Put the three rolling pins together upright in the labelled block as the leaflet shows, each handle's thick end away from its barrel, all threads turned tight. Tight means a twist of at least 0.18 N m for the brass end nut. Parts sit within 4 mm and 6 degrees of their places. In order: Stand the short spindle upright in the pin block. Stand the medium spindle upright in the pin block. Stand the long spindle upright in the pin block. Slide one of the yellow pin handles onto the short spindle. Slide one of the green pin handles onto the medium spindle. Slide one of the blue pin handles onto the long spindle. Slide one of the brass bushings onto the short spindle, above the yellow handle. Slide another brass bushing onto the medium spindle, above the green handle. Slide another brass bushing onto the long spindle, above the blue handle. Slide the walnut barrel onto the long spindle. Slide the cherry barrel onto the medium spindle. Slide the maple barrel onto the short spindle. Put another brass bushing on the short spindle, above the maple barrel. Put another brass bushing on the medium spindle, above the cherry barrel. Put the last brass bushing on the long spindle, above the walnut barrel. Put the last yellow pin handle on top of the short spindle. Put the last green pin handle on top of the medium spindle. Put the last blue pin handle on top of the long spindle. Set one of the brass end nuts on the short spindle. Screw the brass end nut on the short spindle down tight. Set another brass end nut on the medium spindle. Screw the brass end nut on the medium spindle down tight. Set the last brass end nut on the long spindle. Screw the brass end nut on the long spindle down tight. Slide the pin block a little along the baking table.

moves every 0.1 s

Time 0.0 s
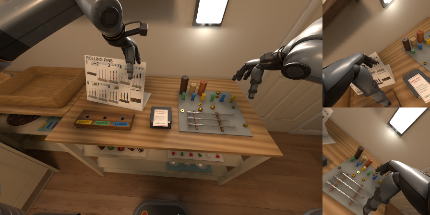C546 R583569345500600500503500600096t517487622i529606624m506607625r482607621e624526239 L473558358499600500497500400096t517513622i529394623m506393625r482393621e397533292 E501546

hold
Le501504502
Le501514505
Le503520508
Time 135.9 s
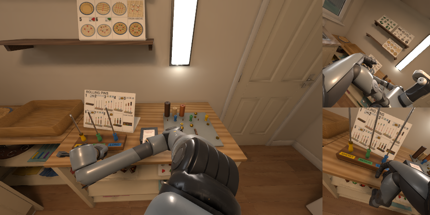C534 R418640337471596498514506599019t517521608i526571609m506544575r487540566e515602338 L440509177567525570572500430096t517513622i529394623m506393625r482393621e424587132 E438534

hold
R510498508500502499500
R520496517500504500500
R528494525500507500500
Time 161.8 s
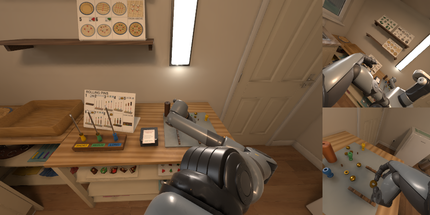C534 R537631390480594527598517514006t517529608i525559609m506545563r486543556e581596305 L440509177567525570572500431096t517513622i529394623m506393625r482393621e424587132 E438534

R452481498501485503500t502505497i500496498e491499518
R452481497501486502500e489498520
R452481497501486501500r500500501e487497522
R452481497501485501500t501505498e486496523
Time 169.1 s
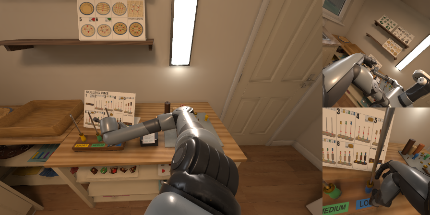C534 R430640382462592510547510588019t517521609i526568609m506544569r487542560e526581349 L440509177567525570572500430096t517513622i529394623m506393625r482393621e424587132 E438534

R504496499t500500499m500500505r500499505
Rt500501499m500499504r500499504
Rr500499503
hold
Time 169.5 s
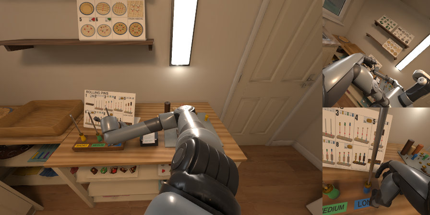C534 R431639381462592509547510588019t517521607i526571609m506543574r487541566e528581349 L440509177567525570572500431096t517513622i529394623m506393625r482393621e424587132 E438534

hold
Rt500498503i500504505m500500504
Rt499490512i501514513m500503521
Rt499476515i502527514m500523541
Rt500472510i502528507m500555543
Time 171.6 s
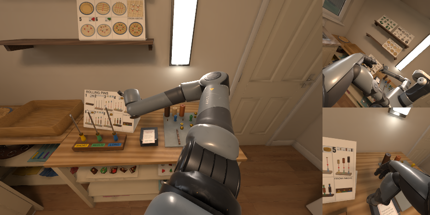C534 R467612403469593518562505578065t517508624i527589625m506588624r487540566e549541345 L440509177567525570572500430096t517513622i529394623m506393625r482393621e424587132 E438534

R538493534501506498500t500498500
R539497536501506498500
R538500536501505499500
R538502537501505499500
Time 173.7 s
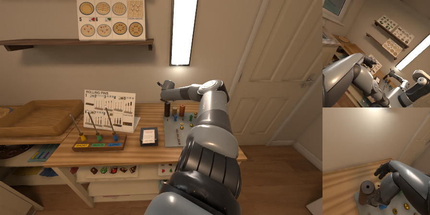C534 R518622455477594525575501566066t517506624i527588625m506588625r487540566e549552347 L440509177567525570572500431096t517513622i529394623m506393625r482393621e424587132 E438534

R491518507
R492516507
R494513506
R496510505
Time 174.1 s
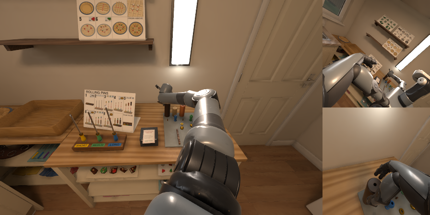C534 R515629458477594525575501566066t517506624i527588625m506588625r487540566e546562348 L440509177567525570572500431096t517513622i529394623m506393625r482393621e424587132 E438534

R497506502
hold
R500500500
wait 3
Rt500505500i500496500m500494500
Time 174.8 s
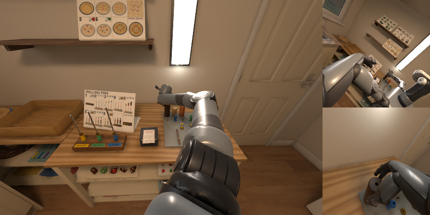C534 R515630459477594525575500566066t517506624i527588625m506588625r487540566e544564349 L440509177567525570572500431096t517513622i529394623m506393625r482393621e424587132 E438534

Rt500510500i499491500m500489500
Rt500511500i499490500m500488500
Rt500510500i499490500
Rt500503500i500495500m500499500
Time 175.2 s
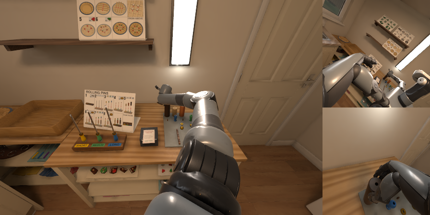C534 R515630459477594525575500566046t517515624i526577625m506578626r487540566e544564349 L440509177567525570572500431096t517513622i529394623m506393625r482393621e424587132 E438534

Rt500498500m500498499
Rt500504499i500497499m500495498
Rt501511498i500494499m500492498r500500497
Rt501517497i500493499m500491498
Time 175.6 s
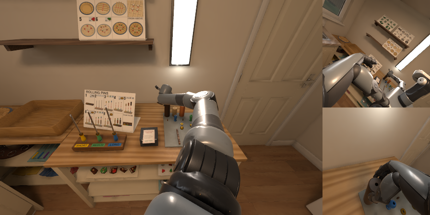C534 R515630459477594525575501566044t517515624i526575625m506576625r487540566e544564349 L440509177567525570572500431096t517513622i529394623m506393625r482393621e424587132 E438534

Rr500500497
Rt501516498i499492499m500490498r500500497
Rr500500497
Rr500500497
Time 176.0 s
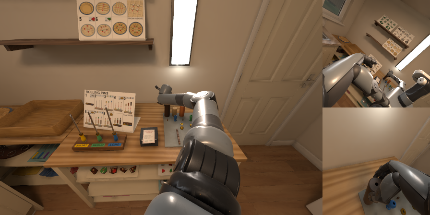C534 R515630459477594525575500566043t517516624i526574625m506576625r487540561e544564349 L440509177567525570572500431096t517513622i529394623m506393625r482393621e424587132 E438534

Rr500500497
hold
R500495500t501517497r500501498
R500486500
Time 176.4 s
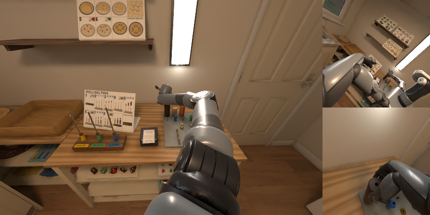C534 R515629459477594525575501566042t517516624i526574625m506576625r487541558e544563349 L440509177567525570572500431096t517513622i529394623m506393625r482393621e424587132 E438534

R499478499
R499474498500499499500r500501499
R493471493500496500500
R482468485500492500500
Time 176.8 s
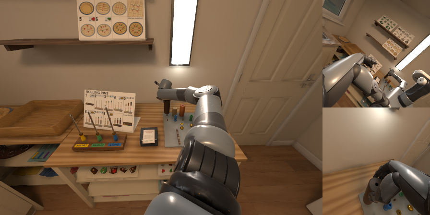C534 R513619457477594525574500568042t516516624i526574625m506576625r487542557e547556348 L440509177567525570572500430096t517513622i529394623m506393625r482393621e424587132 E438534

R472467477500488500500
R467468473500487500500
R465470472499487500500
R464471473499487500500
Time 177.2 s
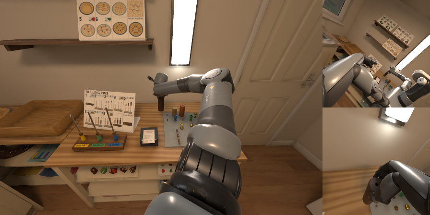C534 R500605447473594521560500580042t516516624i526574625m506576625r487542557e549539344 L440509177567525570572500430096t517513622i529394623m506393625r482393621e424587132 E438534

R463471474499487500500
R464471475499488500500
R463469475500488501500
R463468475500488501500e501488494
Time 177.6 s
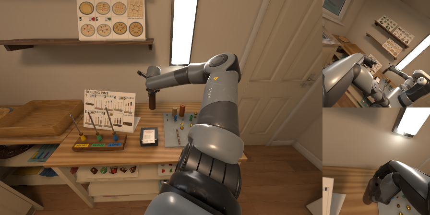C534 R483593435470594515544500590042t516516624i526574625m506576625r487542557e548528340 L440509177567525570572500430096t517513622i529394623m506393625r482393621e424587132 E438534

R464468475499488500500
R465468475499488500500
R467469475500489500500
R467468474500490500500
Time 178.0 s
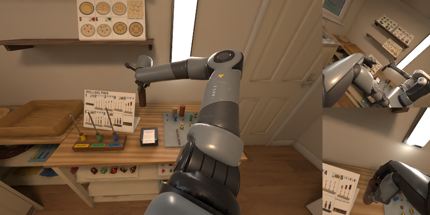C534 R467579424468594509528500596042t516516624i526574625m506576625r487542557e549526339 L440509177567525570572500430096t517513622i529394623m506393625r482393621e424587132 E438534

R466468472500490500500
R467469471500490500500
R469470470499490500500
R470470468499491500500
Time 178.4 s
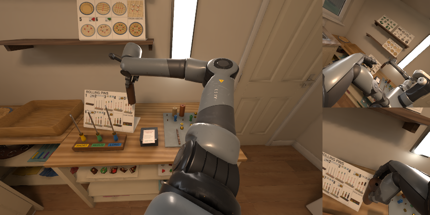C534 R453565411467594504513500599042t516516624i526574625m506576625r487542557e547535344 L440509177567525570572500431096t517513622i529394623m506393625r482393621e424587132 E438534

R472472466500492501500t503517498r500501499
R472474462500493501500
R474477460500494500500
R476480459500495500500
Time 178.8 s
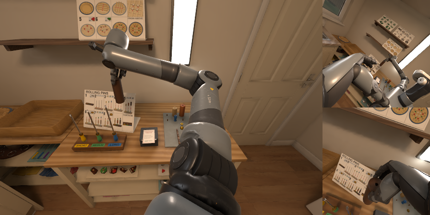C534 R441554395466594501502500600042t518516624i526574625m506576625r486543556e539545349 L440509177567525570572500431096t517513622i529394623m506393625r482393621e424587132 E438534

R482486465500496500500
R488491475500497500500t500517497
R494495486
R498498494499499500500
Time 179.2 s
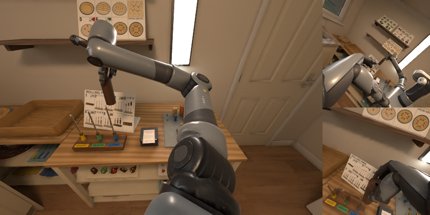C534 R435550383466594500498500600042t517516624i526574625m506576625r486543556e533547351 L440509177567525570572500431096t517513622i529394623m506393625r482393621e424587132 E438534

hold
hold
R500499500
R496499500
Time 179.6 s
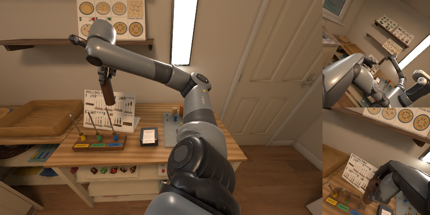C534 R435550383466594499498501600042t517516624i526574625m506576625r486543556e533547351 L440509177567525570572500431096t517513622i529394623m506393625r482393621e424587132 E438534

R489499500500500499500
R484500501
R482501501499500499500
R484501500499500499500
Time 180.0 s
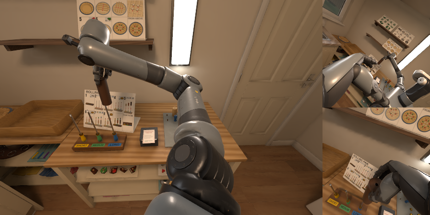C534 R429550383467595498498502600042t517516624i526574625m506576625r486543556e525550353 L440509177567525570572500431096t517513622i529394623m506393625r482393621e424587132 E438534

R490502499500500499500
R496504499
R499505500
R500505500
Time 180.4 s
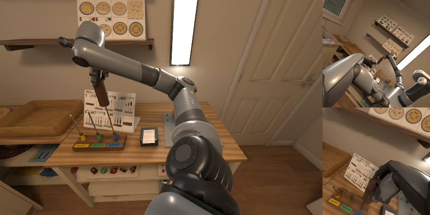C534 R425552383468595498498502600042t517516624i526574625m506576625r486543556e521551353 L440509177567525570572500431096t517513622i529394623m506393625r482393621e424587132 E438534

R500505500
R501504500
R501504500
hold
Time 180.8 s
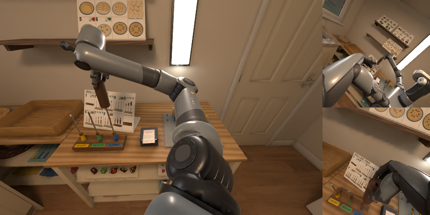C534 R425554383468595498498502600042t517516624i526574625m506576625r486543556e522552353 L440509177567525570572500430096t517513622i529394623m506393625r482393621e424587132 E438534

R500500500
R500500499
hold
R501499500
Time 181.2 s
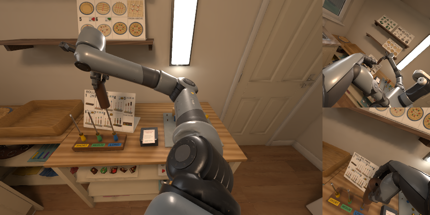C534 R425555383468595498498502600042t517516624i526574625m506576625r486543556e523552353 L440509177567525570572500431096t517513622i529394623m506393625r482393621e424587132 E438534

hold
hold
R501499500
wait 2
R500509500
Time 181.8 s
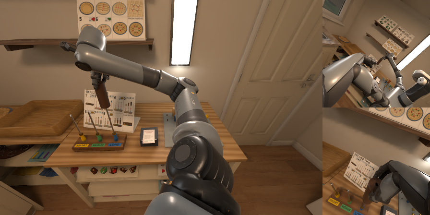C534 R426555383468595498498502600042t517516624i526574625m506576625r486543556e523552353 L440509177567525570572500431096t517513622i529394623m506393625r482393621e424587132 E438534

R500520500
R500527500e510503499
R501529499
R501530499
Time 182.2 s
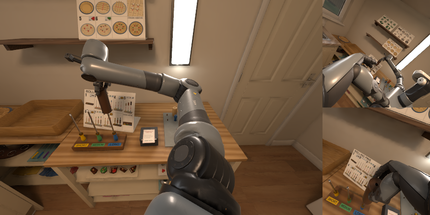C534 R426565383468595498498501600042t517516624i526574625m506576625r486543556e527553353 L440508177567525570572500430096t517513622i529394623m506393625r482393621e424586132 E438534

R500531499
R500531500
R500531500
R500530500
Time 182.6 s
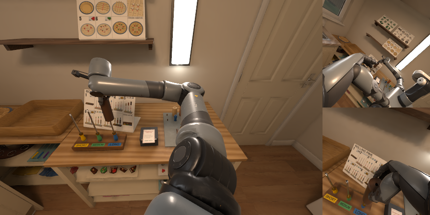C534 R426579383468595498498501600042t517516624i526574625m506576625r486543556e530557352 L440508177567525570572500430096t517513622i529394623m506393625r482393621e424586132 E438534

R500531499
R500531499
R500530499
R500529499
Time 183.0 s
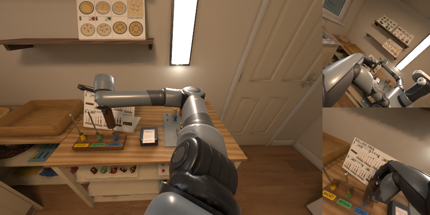C534 R425593383468595498498501600042t517516624i526574625m506576625r486543556e532561352 L440508177567525570572500431096t517513622i529394623m506393625r482393621e424586132 E438534

R500528500
R500522500
R501515499e502503499
R501511499e502501499
